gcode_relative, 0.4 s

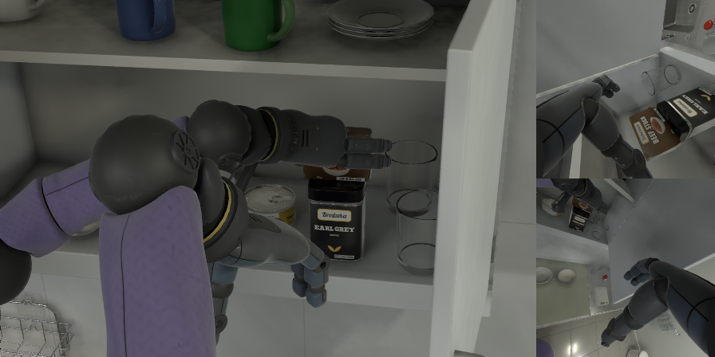R 351 11 1775, 0 0 -100, 100 0 0, 83, tips 17 -11 104, 26 92 107, 7 92 107. L 655 295 1708, 66 61 -45, -68 73 -1, 83, tips 17 31 90, 26 -113 92, 7 -113 92. Camera 24 -482 2232, 50 72 -49, 81 -59 -4

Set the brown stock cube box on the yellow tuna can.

T2 G91 G1 X8.6 Y2.5 Z-2.4 A1.6 B-0.7 C-1.1 S82.6
